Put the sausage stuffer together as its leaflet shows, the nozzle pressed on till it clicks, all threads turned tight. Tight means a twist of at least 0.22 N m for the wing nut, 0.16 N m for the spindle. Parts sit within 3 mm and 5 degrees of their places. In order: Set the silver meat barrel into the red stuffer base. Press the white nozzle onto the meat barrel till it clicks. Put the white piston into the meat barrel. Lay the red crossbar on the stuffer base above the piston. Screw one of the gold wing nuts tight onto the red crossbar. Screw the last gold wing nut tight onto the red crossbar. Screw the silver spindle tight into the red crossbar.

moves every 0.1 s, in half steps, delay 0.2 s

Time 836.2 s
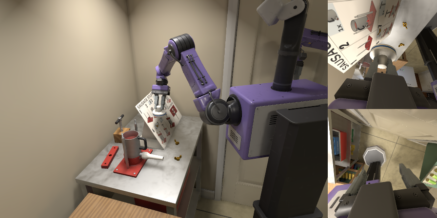C526 R652588496500600500599500514094e727558466 L485620501487587452597500475026e517532459

L412452399500412500500
L411470402500414500500
L414496405497416500500e462514481
L418520410497418500500e461522495
L426550419498426501500
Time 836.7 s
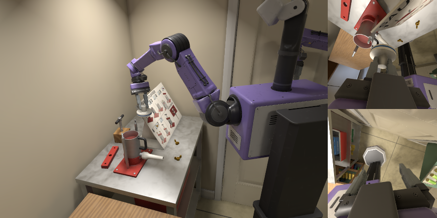C526 R652588496500600500599500514094e727558466 L467609480518587454593500536026e510530448

L434574431498436501500
L448584447498452501500
L464578462498466501500
L480554480501480502500
L492526491
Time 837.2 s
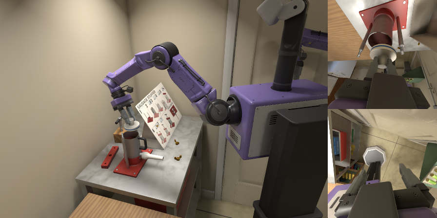C526 R652588496500600500599500514094e727558466 L453621465538586467566500575026e500537446

hold
L502500499
hold
hold
L497504500
